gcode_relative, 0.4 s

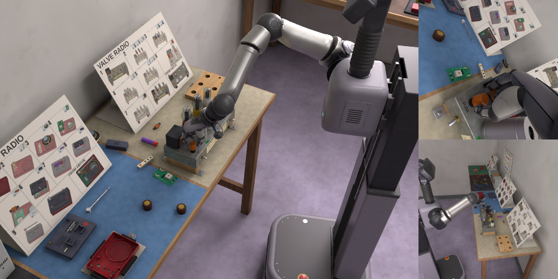R 539 103 121, 0 0 -100, 100 2 0, 14, tips 11 21 104, 14 57 105, 6 37 58, -8 35 53. Base. Camera 311 1227 1289, 11 -70 -71, -99 -16 1

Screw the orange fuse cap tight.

G91 G1 X0.0 Y0.0 Z0.0 A0.0 B0.0 C0.0 S0.0
M100 (thumb) -3.1 10.9 -0.2
M100 (index) 4.6 -11.2 -1.2
